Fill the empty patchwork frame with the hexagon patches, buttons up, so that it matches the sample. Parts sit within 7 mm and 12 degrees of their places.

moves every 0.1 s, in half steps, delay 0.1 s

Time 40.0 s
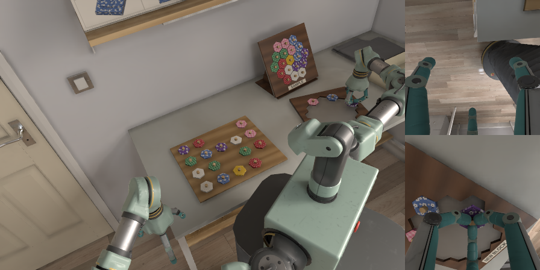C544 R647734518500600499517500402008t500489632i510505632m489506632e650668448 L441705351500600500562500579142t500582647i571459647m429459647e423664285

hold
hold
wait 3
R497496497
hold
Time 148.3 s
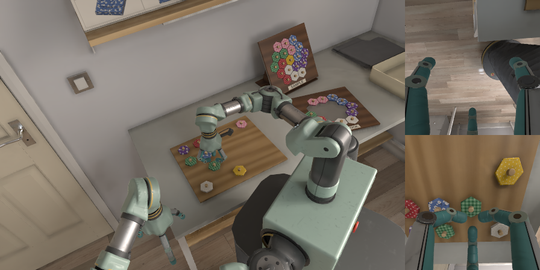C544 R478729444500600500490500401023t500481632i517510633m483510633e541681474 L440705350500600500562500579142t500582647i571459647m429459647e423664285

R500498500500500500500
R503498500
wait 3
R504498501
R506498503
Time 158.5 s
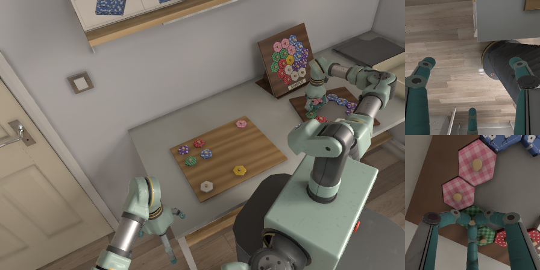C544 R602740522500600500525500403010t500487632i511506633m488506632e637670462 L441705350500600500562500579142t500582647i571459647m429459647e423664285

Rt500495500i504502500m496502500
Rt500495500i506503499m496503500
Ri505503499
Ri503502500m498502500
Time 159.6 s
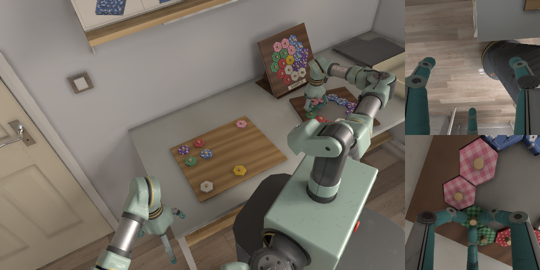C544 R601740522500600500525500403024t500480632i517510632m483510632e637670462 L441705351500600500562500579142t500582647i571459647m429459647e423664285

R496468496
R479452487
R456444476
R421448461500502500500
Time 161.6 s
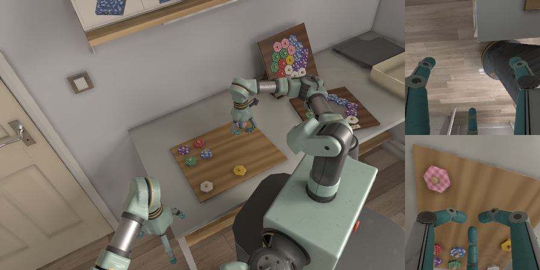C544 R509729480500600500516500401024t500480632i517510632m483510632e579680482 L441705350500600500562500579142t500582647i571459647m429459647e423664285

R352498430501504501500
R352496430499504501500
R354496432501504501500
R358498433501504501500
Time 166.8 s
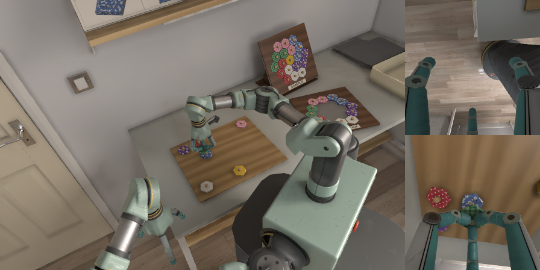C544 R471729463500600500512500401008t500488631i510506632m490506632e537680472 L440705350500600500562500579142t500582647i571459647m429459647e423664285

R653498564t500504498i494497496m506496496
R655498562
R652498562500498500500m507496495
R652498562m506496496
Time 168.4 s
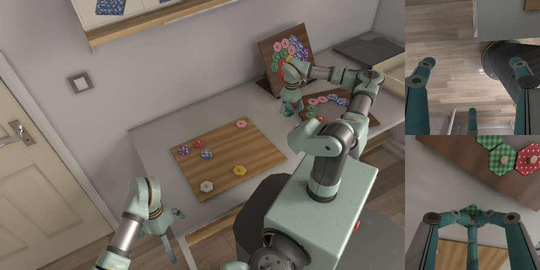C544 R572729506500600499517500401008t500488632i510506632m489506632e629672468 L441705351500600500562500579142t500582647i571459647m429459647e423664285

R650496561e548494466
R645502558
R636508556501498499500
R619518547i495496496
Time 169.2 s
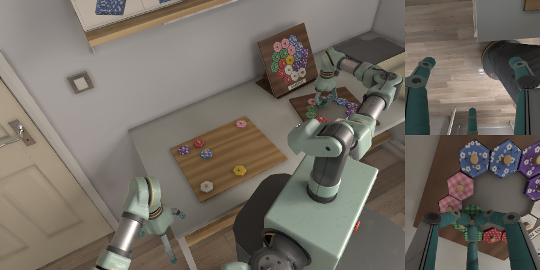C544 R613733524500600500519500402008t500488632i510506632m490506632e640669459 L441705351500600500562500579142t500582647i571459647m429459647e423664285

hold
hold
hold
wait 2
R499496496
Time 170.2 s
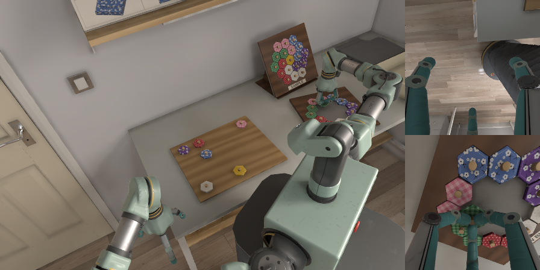C544 R614735525500600500519500402008t500488632i510506632m490506632e640669459 L441705351500600500562500579142t500582647i571459647m429459647e423664285

hold
hold
R501502496500494500500
R503510494500490500500
R503516494500490500500
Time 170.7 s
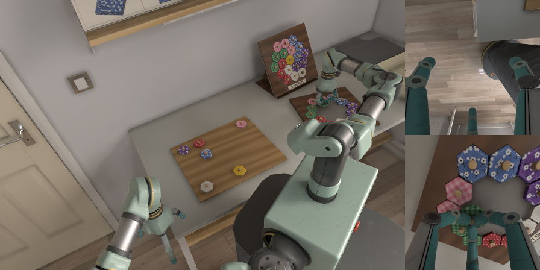C544 R614735524500600500519500402008t500488632i510506632m490506632e640669459 L441705351500600500562500579142t500582647i571459647m429459647e423664285

R501518496
R500516497
R500514497
R500512500
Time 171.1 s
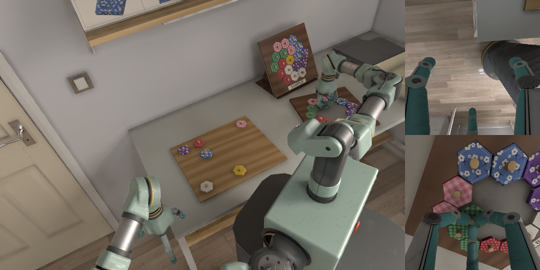C544 R614738524500600500524500403008t500488632i510506632m490506632e640669459 L441705351500600500562500579142t500582647i571459647m429459647e423664285

R499508501
R497504503
hold
R499498499
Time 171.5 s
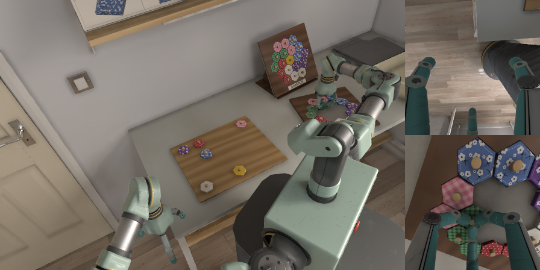C544 R614740525500600500524500403008t500488632i510506632m490506632e640670460 L441705351500600500562500579142t500582647i571459647m429459647e423664285

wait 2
Rt500502498i497498498m503498498
Rt500500501i499500500m501500500
Rt500498500i501501500m499501500
Rt500497500i503501500m497501500
Rt500496500i504502500m496502500
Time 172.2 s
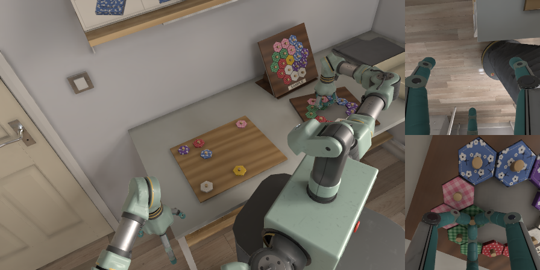C544 R614740525500600500523500403011t500486632i511506632m489507632e639670460 L441705351500600500562500579142t500582647i571459647m429459647e423664285

Rt500495500i505503500m495503500
hold
Rt500497500
Ri501501501
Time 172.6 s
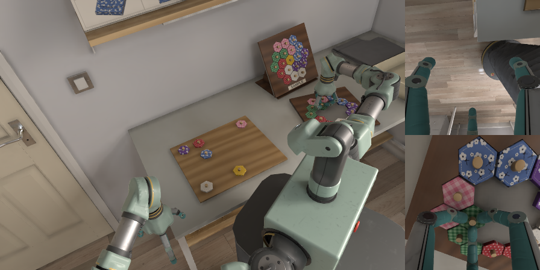C544 R614740525500600500524500403022t500481632i516509632m484509632e639670460 L441705351500600500562500579142t500582647i571459647m429459647e423664285

Rt500499501i501501501
hold
R500494497
R500492497m500500501
R500490497
R500484497
R500476497
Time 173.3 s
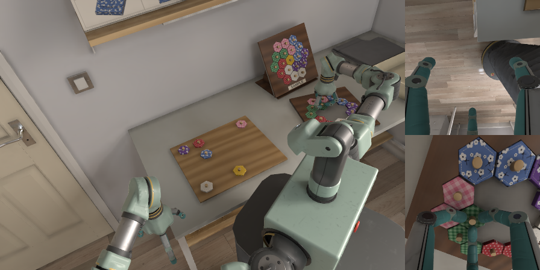C544 R614740525500600500524500403024t500480633i517510633m483510633e640670460 L441705351500600500562500579142t500582647i571459647m429459647e423664285

R490462496
R470450493500498500500
R439446488500496500500
R408454482
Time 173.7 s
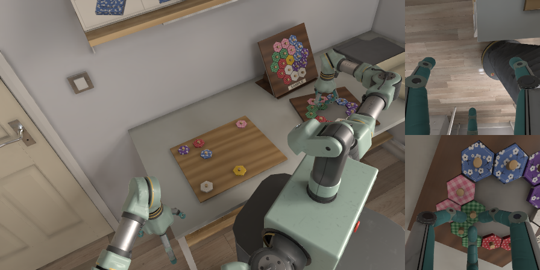C544 R612735524500600500523500403024t500480633i517510633m483510633e640669460 L441705351500600500562500579142t500582647i571459647m429459647e423664285

R381468475500496500500
R363482474500496500500
R351490471500494500500
R348496471500494500500
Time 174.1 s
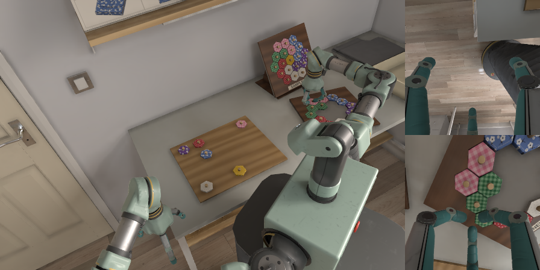C544 R595729521500600500526500403024t500480633i517510633m483510633e635670464 L441705351500600500562500579142t500582647i571459647m429459647e423664285

R348496469501494501500
R348496469501494501500
R348496469500494503500e406516550
R348496469499494501500e396512549
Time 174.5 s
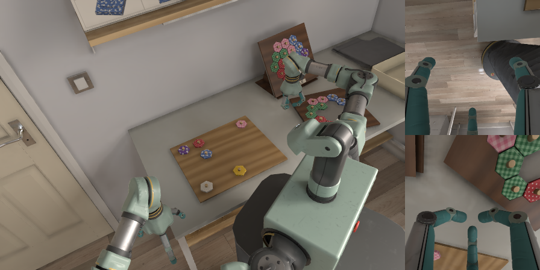C544 R569729517500600500529500404024t500480633i517510633m483510633e623674471 L441705351500600500562500579142t500582647i571459647m429459647e423664285

R348496471500494500500
R348496471500494500500
R351496471500494500500
R357498471
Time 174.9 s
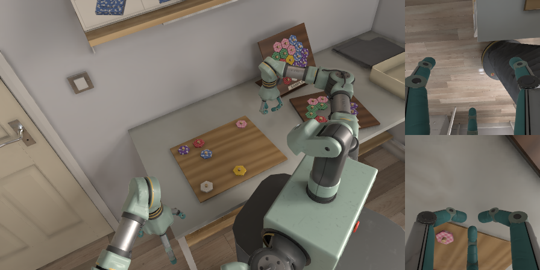C544 R543729512500600500533500405024t500480633i517510633m483510633e605676479 L441705351500600500562500579142t500582647i571459647m429459647e423664285

R370500473500496500500
R389500475501496501500
R416498482501496501500
R446498486
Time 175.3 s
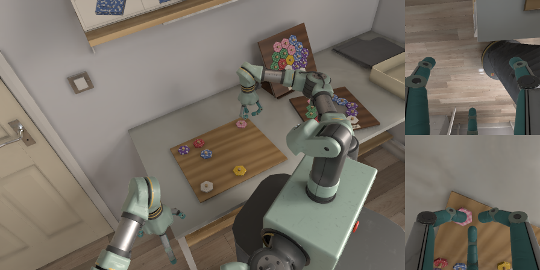C544 R520729508501600500535499406024t500480633i517510633m483510633e586677482 L441705351500600500562500579142t500582647i571459647m429459647e423664285

R470498493
hold
hold
hold
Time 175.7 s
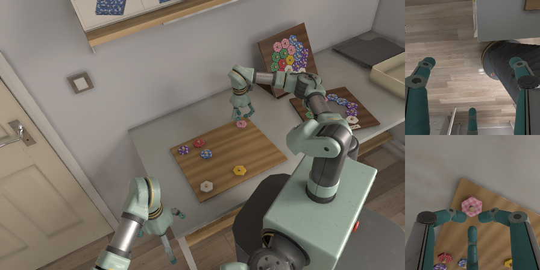C544 R513729506500600500536500407024t500480633i517510633m483510633e579677483 L441705350500600500562500579142t500582647i571459647m429459647e423664285

hold
hold
hold
R504498499
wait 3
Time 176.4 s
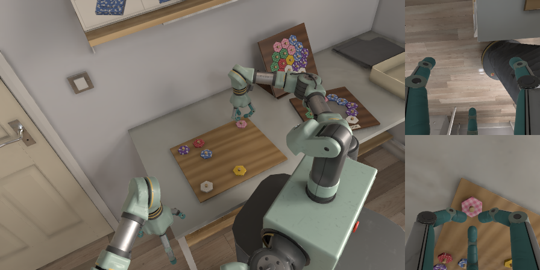C544 R513729506500600500536500407024t500480633i517510633m483510633e580677483 L441705350500600500562500579142t500582647i571459647m429459647e423664285

hold
R500508500
R500522500
R500536500
R501540499
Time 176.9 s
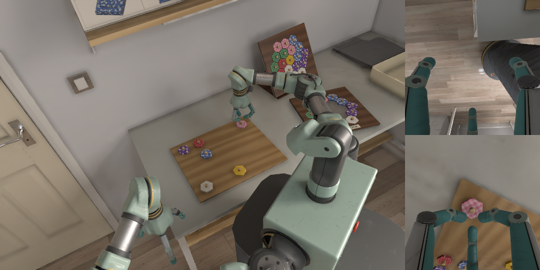C544 R513732507500600500536500407024t500480633i517510633m483510633e580678483 L441705350500600500562500579142t500582647i571459647m429459647e423664285

R501538499
R501530499
R501522499
R500514497
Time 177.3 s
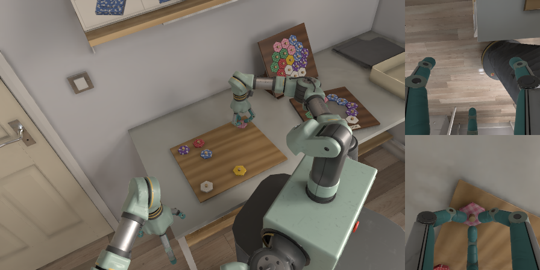C544 R513738507500600500536500407024t500480633i517510633m483510633e580682482 L441705350500600500562500579142t500582647i571459647m429459647e423664285

hold
hold
R501498499
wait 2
Rt500505500i496497500m505497500
hold
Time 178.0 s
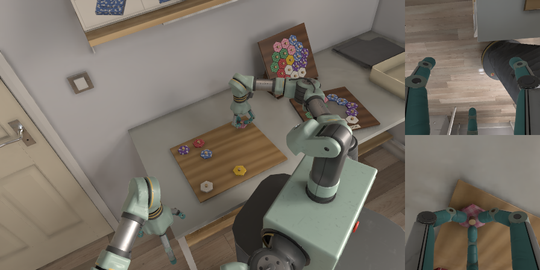C544 R513740507500600500536500407024t500480633i517510633m483510633e580683482 L441705350500600500562500579142t500582647i571459647m429459647e423664285

Rt500505500i495497500m505497500
Rt500504500i495498500m505497500
Rt500504500i495498500m505497500
Rt500502500i495497500m503498500
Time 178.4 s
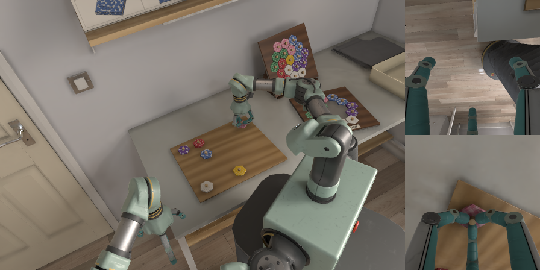C544 R513740507500600500536500407012t500486633i512507633m489506633e580683482 L441705350500600500562500579142t500582647i571459647m429459647e423664285

Rt500501498i497498497m503498497
Rt500504496i493496494m507496493
Rt500507494i491495491m510495491
Rt500505497i493496495m508496495
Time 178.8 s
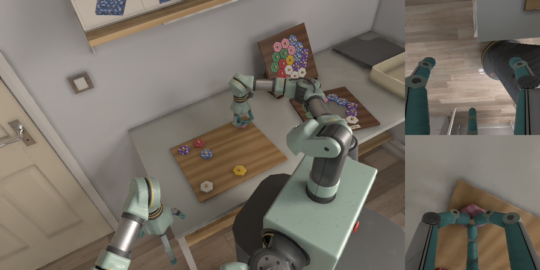C544 R513740507500600500536500407008t500487632i510505632m490505632e580683482 L441705350500600500562500579142t500582647i571459647m429459647e423664285

R500488497m507496495
R500474497
R511458500
R533446504
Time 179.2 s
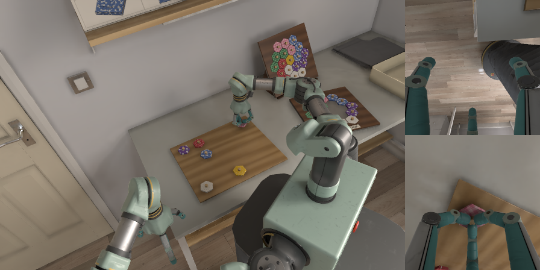C544 R513738507500600500536500407008t500487632i510505632m490505632e580682482 L441705350500600500562500579142t500582647i571459647m429459647e423664285

R562446508500504500500
R593454513
R620468517500506500500
R639482522500506500500
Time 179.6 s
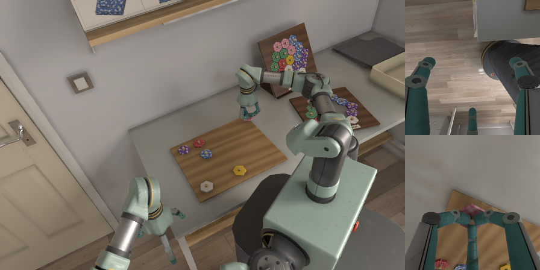C544 R524730508500600500535500406008t500487632i510505632m490505632e587678482 L441705350500600500562500579142t500582647i571459647m429459647e423664285

R649492523500508500500
R653498524499508499500
R653498524499508499500
R653498524499508499500
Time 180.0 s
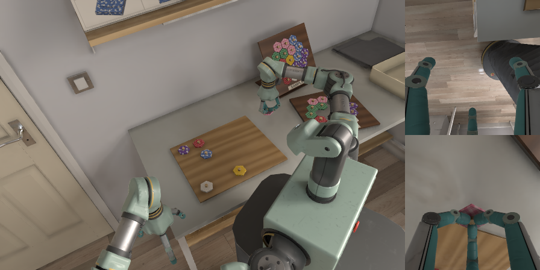C544 R548729513500600500531500405008t500487632i510505632m490505632e607676478 L441705350500600500562500579142t500582647i571459647m429459647e423664285

R652496523500508500500
R653496524500508500500
R652496523500508500500
R653496524501508499500
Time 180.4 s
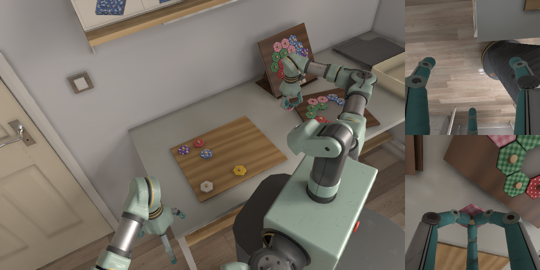C544 R574729517500600499526500403008t500487632i510505632m490505632e624673471 L441705351500600500562500579142t500582647i571459647m429459647e423664285

R652496523501508499500
R653496524501508499500
R650500521500508500500
R646504523
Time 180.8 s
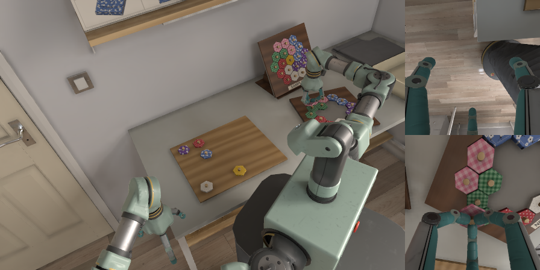C544 R600729522500600500521500402008t500487632i510505632m490505632e636670463 L441705351500600500562500579142t500582647i571459647m429459647e423664285

R632512517501506499500
R612520518501506499500
R585524511
R557520508
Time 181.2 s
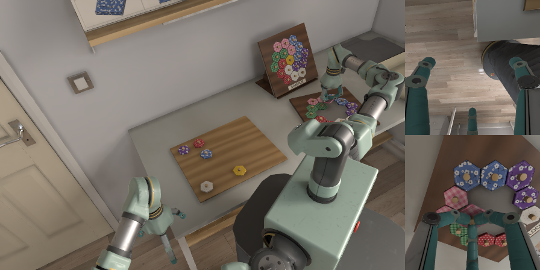C544 R621732526500600500518500402008t500487632i510505632m490505632e641668458 L441705351500600500562500579142t500582647i571459647m429459647e423664285

R531512503
R514506500
hold
hold
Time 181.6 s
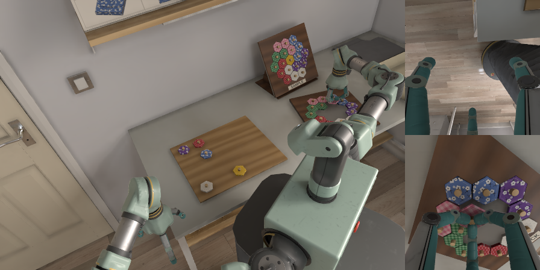C544 R627735527500600500517500402008t500487632i510505632m490505632e641669458 L441705351500600500562500579142t500582647i571459647m429459647e423664285

R500496497
hold
hold
hold
R497496497
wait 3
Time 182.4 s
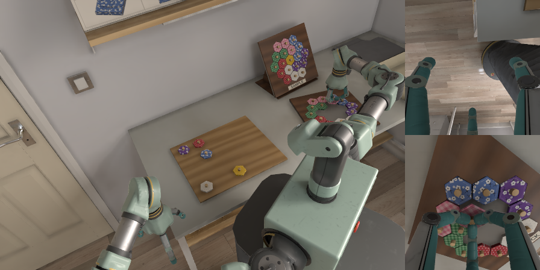C544 R627734527500600500517500402008t500487632i510505632m490505632e641669458 L441705351500600500562500579142t500582647i571459647m429459647e423664285

R500496497
Rm506495495
hold
hold
R501504496500502500500
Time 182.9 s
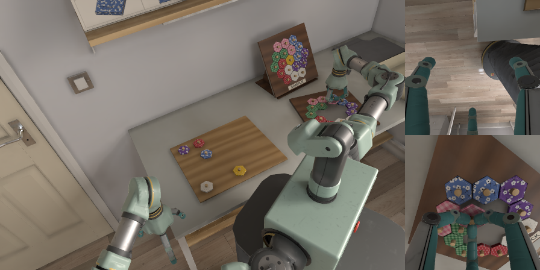C544 R626734527500600500517500402008t500487632i510505632m490505632e641669458 L441705351500600500562500579142t500582647i571459647m429459647e423664285

R503510494500504500500
R503516494
R501516496
R500516497
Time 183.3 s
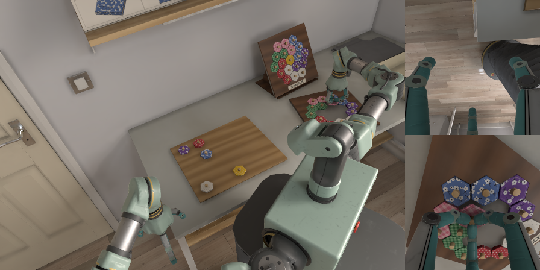C544 R627737526500600500516500401008t500487632i510505632m490505632e642669458 L441705351500600500562500579142t500582647i571459647m429459647e423664285

R500514497
R501512499
R501508501
R501504501
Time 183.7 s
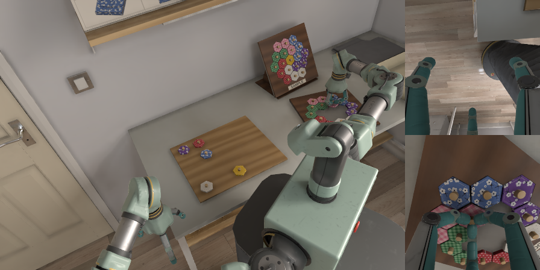C544 R627740526500600500516500401008t500487632i510505632m490505632e641669458 L441705351500600500562500579142t500582647i571459647m429459647e423664285

R501500501
hold
hold
hold
Rt500502499i497498498m503498498
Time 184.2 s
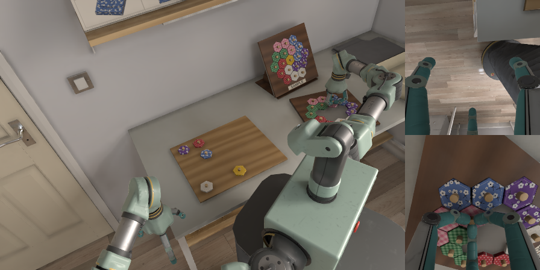C544 R627740527500600500516500401008t500487632i510505632m490505632e641669459 L441705351500600500562500579142t500582647i571459647m429459647e423664285

Rt500499500i499500500m501500500
Rt500498500i501501500m499501500
Rt500497500i502501500m498501500
Rt500497500i503502500m497502500
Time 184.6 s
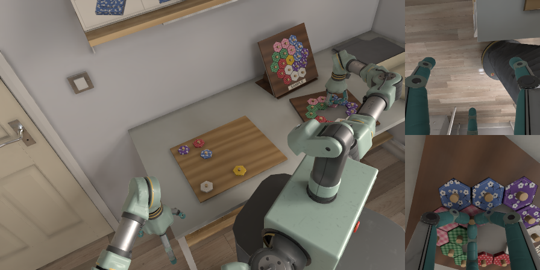C544 R627740527500600500516500401011t500485632i511506633m489506633e641669459 L441705351500600500562500579142t500582647i571459647m429459647e423664285

Rt500495500i506503500m494504500
Rt500497500i505503500
hold
hold
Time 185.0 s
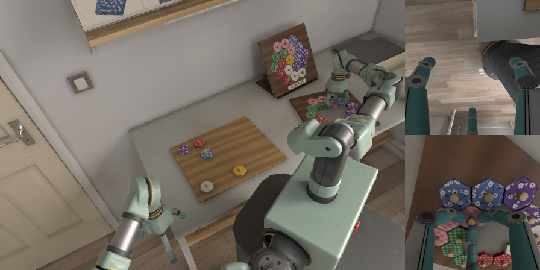C544 R627740527500600500516500401022t500481632i516509633m484509633e641669459 L441705351500600500562500579142t500582647i571459647m429459647e423664285

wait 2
R501494499
R501492499
R500490497
R500486497
